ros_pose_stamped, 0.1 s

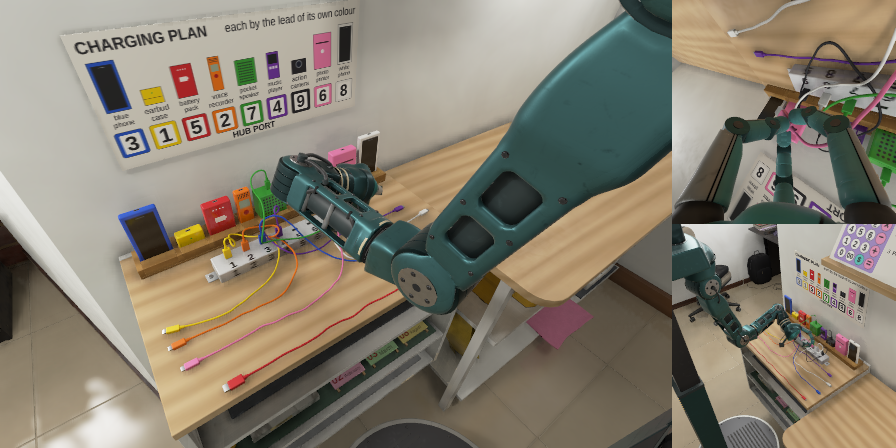R 500 -111 125, 49 -59 -64, 69 71 -12, 4, tips 0 -2 146, 13 8 151, -12 7 151. Base. Camera 10 283 592, 61 -42 -67, -55 -83 1
pose: {position: {x: 0.5000, y: -0.1114, z: 0.1249}, orientation: {x: 0.316, y: 0.848, z: -0.210, w: 0.370}}
gripper: {position: 0.0042}
thumb: {thumb_x: 0.0000, thumb_y: -0.0018, thumb_z: 0.1457}
index: {index_x: 0.0133, index_y: 0.0077, index_z: 0.1515}
middle: {middle_x: -0.0122, middle_y: 0.0071, middle_z: 0.1512}
base: {forward: 0.0000, left: 0.0000, turn_left: 0.000}

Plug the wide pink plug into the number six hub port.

pose: {position: {x: 0.5009, y: -0.0829, z: 0.1312}, orientation: {x: 0.378, y: 0.837, z: -0.112, w: 0.379}}
gripper: {position: 0.0177}
thumb: {thumb_x: 0.0000, thumb_y: 0.0113, thumb_z: 0.1361}
index: {index_x: -0.0176, index_y: -0.0097, index_z: 0.1270}
middle: {middle_x: 0.0180, middle_y: -0.0105, middle_z: 0.1267}
